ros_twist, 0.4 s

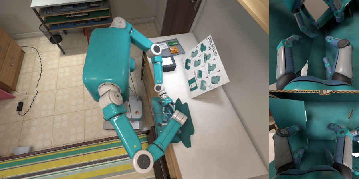R 396 -348 73, 1 -2 -100, 64 77 -1, 90, tips 0 -51 122, 53 0 123, 0 53 123, -53 0 122. L 431 -253 63, 42 -89 -16, -91 -41 -6, 82, tips 0 48 123, 47 0 123, 0 -47 123, -49 0 123. Base. Camera 166 -542 1014, -1 46 -89, 100 0 -1

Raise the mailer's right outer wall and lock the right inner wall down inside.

right_twist: {linear: {x: 0.015, y: 0.002, z: 0.008}, angular: {x: 0.05, y: -0.03, z: 0.01}}
right_gripper: {position: 0.093}
right_thumb: {thumb_x: 0.000, thumb_y: -0.002, thumb_z: 0.004}
right_index: {index_x: 0.000, index_y: 0.000, index_z: 0.000}
right_middle: {middle_x: 0.000, middle_y: 0.000, middle_z: 0.000}
right_ring: {ring_x: 0.002, ring_y: 0.000, ring_z: 0.003}
left_twist: {linear: {x: 0.006, y: -0.011, z: 0.027}, angular: {x: -0.01, y: -0.02, z: -0.01}}
left_gripper: {position: 0.082}
left_thumb: {thumb_x: 0.000, thumb_y: 0.000, thumb_z: 0.000}
left_index: {index_x: 0.000, index_y: 0.000, index_z: 0.000}
left_middle: {middle_x: 0.000, middle_y: 0.000, middle_z: 0.000}
left_ring: {ring_x: 0.000, ring_y: 0.000, ring_z: 0.000}
cmd_vel: {linear: {x: 0.000, y: 0.000}, angular: {z: 0.000}}
